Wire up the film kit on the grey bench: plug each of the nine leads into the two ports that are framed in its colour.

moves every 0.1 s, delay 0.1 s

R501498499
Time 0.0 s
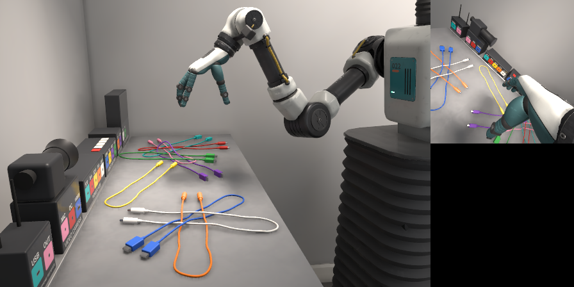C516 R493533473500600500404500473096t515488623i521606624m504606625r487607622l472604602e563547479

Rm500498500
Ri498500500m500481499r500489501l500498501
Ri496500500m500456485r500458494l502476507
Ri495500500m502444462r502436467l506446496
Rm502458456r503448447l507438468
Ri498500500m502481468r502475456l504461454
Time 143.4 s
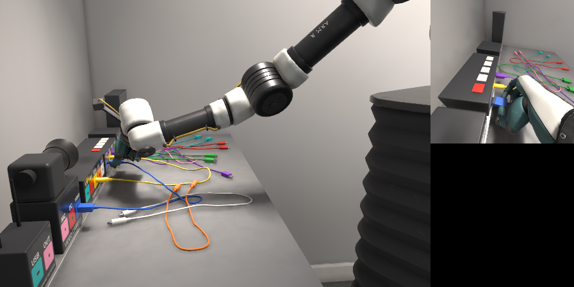C516 R429579478452588508512497599007t515531607i518561609m506545562r490543556l478542551e528521443

Rt501508496i502489493
Rt502509495i503487492
Rt502511495i503486492
R500498499500499501500t502513494i503484491
R500497499500495501500t503514493i502483490
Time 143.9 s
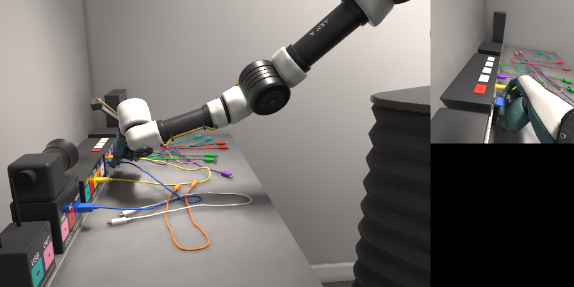C516 R429579478452588508512497599007t514531607i519561609m506545562r490543556l478542551e528521443

R501497499500491500500
R500497499500492500500i501484490
R498497498
R498497498500498500500
hold
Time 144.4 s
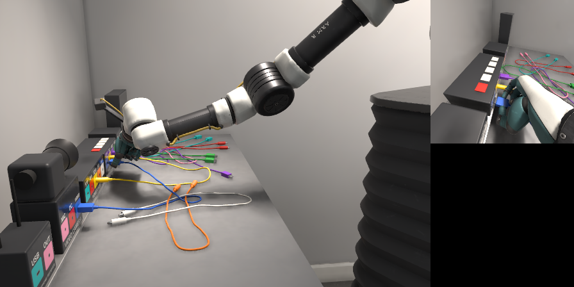C516 R428579478452587504503497600007t514531607i518561609m506545562r490543556l478542551e531522447

hold
R499498498
hold
hold
hold
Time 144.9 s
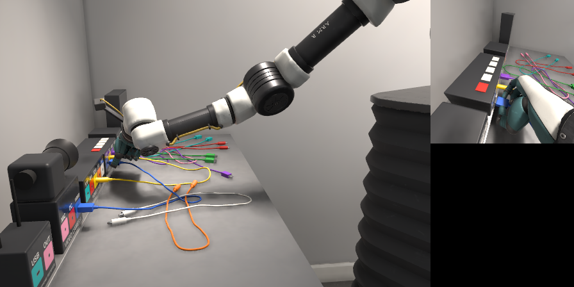C516 R428579478452587503502497600007t514531607i518561609m506545562r490543556l478542551e531522447

hold
hold
R499497497t505522487i506476483m500500501r500500501l501500501
R498497496t507532477i508469472
R497497495t507532476i508468471
R496497495t507533476r500500499
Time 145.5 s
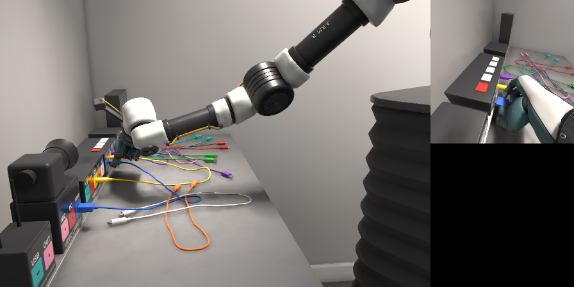C516 R428579478452588504502497600007t515532607i518562609m506545563r490543557l478542551e530522446

R496497495t507531477i508466470m500500499
Rt507528479i508464469l500500499
R497497497
Rt508526481i508463468
hold
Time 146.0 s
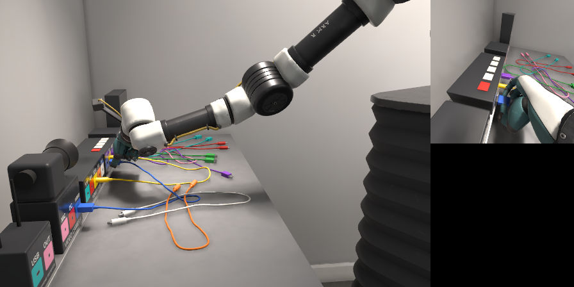C516 R428579477452588504502497600004t513537605i518566609m506545562r490543556l478542551e530522445

hold
hold
hold
hold
hold
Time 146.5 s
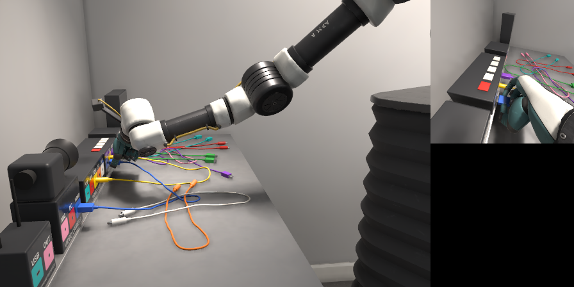C516 R427579477452588504502497600004t513537605i518567608m506545562r490543556l478542551e529522445

R500497497
R502497497
hold
R500498498
R498498498
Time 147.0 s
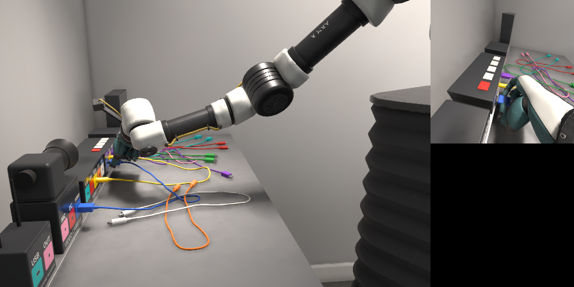C516 R428579477452588504502497600004t514537605i518567608m506545562r490543556l478542551e530522446

R496497497
R496497497
Rt507525482
hold
hold
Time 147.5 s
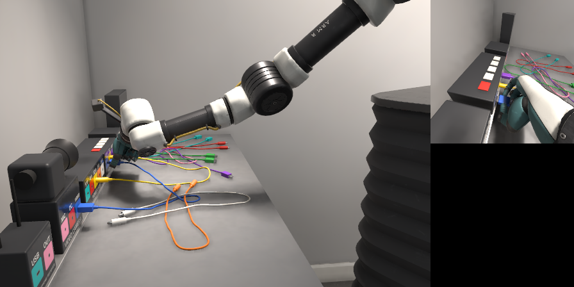C516 R427579477452588504502497600004t514537605i518567608m506545562r490543556l478542551e529521444

R498497498496499501500
R500497498492499501500
R499497498492499500500
R498498497494499500500
R496498496
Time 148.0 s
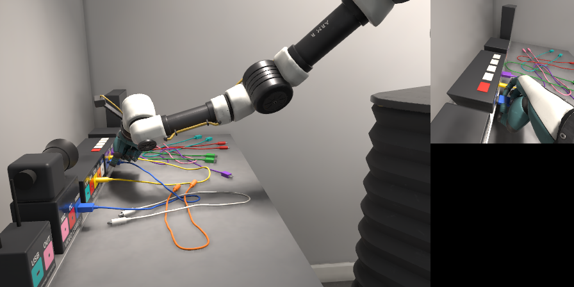C516 R427579477451587495502506600004t514537605i518567608m506545562r490543556l478542551e530521448

R495498496500499500500
R495498496501499500500
hold
hold
R499498498t508524485i508464473
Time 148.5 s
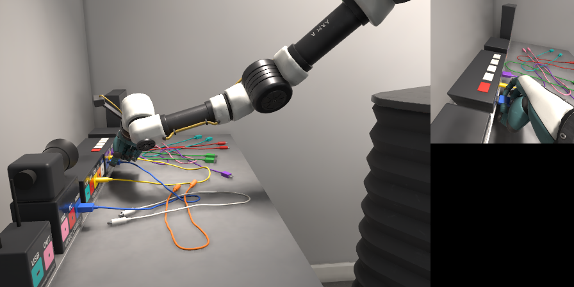C516 R427579477452588496502505600004t513537605i518567608m506545562r490543556l478542551e529521447

R501498499500500500500t505515491i505471484
R501498501t502506497i502489496
R501498501t500501499i500500501
R505498501502499500500t499503499i499502500
R511498502505498500500i499502500
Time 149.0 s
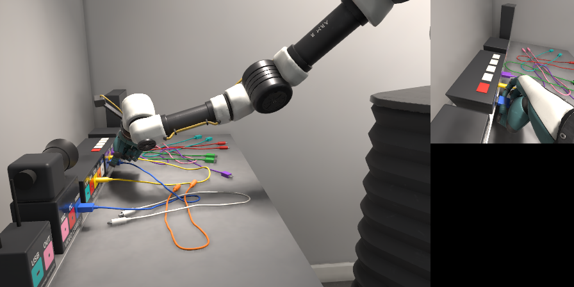C516 R428579478452588497502504600006t514535605i518566609m506545562r490543556l478542551e531521449

R515499502506498500500
R515499502505498500500t504499500i500496498m500499512r500498510l501498509
R510498500503499500500t505501499i501491496m500499509r500498508l501498507
Rt504503498i501491496m500500504r500499503l501499503
Rm500500497l500500498
